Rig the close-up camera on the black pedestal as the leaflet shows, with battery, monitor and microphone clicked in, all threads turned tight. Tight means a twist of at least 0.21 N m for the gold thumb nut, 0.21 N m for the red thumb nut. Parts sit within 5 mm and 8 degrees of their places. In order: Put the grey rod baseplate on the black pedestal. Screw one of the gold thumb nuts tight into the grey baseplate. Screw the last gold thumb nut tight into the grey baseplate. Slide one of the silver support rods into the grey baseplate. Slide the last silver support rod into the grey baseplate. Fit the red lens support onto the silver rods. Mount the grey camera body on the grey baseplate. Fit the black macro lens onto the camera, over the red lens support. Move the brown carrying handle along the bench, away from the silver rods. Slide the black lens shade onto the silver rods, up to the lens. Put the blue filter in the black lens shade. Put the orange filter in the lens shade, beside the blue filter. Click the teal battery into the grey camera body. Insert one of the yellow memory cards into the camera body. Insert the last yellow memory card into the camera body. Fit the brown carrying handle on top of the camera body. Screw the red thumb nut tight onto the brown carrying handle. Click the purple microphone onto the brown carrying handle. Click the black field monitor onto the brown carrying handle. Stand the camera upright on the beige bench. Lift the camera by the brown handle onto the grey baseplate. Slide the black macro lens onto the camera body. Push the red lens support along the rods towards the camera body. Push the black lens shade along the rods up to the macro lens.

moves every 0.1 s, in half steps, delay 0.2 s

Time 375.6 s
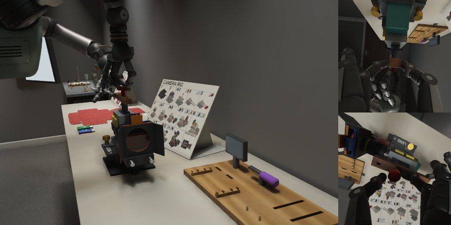C512 R462533519500600499414500551033t500473645i523585641m500524646r477593637e490427459 L454543547532546417593500536019t500520644i523411640m500483645r477421645e364473625

R498498496500396500500i500505495r500505496e488482505
R498498496500396500500i500508493
R500498497500398500500r500503497
R500500497500398500500r500502498e488486505
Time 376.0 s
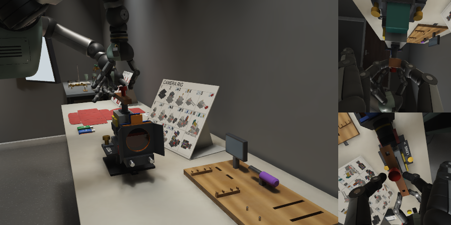C512 R462533519499600499403499475034t500473645i523596635m500525646r477600631e488423459 L454543547532546417593500536019t500520644i523411640m500483645r477421645e364473625

R500500497500398500500
R498498496500396500500i500502498r500503497
R498498496502398501500r500503497e485482502
R500498497502398501500
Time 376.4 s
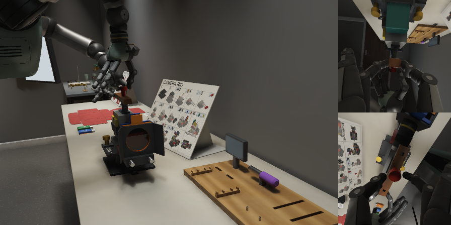C512 R463533519499600499449499414034t500473645i523602630m500525646r477600631e485420460 L454543547532546417593500536019t500520644i523411640m500483645r477421645e364473625

R500498497500398500500
R500500497501396498500
R498500496500396500500e483484507
R498498496500394500500
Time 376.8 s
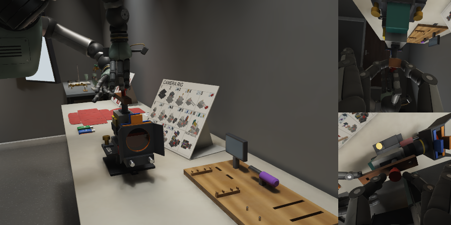C512 R463533519500600499533499406034t500473645i523601631m500525646r477600631e482416461 L454543547532546417593500536019t500520644i523411640m500483645r477421645e364473625

R500498497502396501500
R498500496500398500500e483486507
R500498497500398500500
R498498499500400500500e481484507
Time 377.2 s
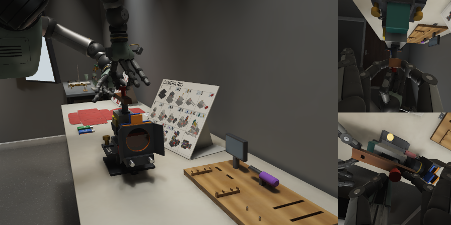C512 R462533519499600499586500449034t500473645i523601631m500525646r477600631e478412462 L454543547532546417593500536019t500520644i523411640m500483645r477421645e364473625

R500498497500398500500
R498498496500396500500
R498498496502406501500e482486505
R500500497502440501500
